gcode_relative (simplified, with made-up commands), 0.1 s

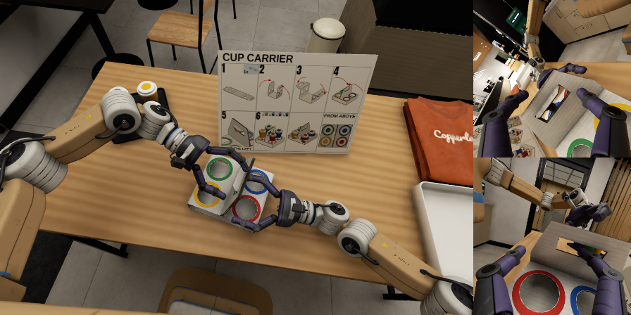R 389 -20 96, -6 99 10, 97 4 23, 86, tips 0 -52 146, 0 50 146. L 414 9 137, -29 -90 -34, -56 44 -70, 79, tips 0 49 146, 0 -47 146. Base. Camera 179 -38 678, 49 8 -87, 22 -97 3

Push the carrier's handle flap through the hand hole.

T2 G91 G1 X1.9 Y-0.4 Z-1.3 A0.4 B-3.7 C-0.5 S72.0
T2 M100 (thumb) 0.0 -5.8 1.0
T2 M100 (index) 0.0 7.7 0.0
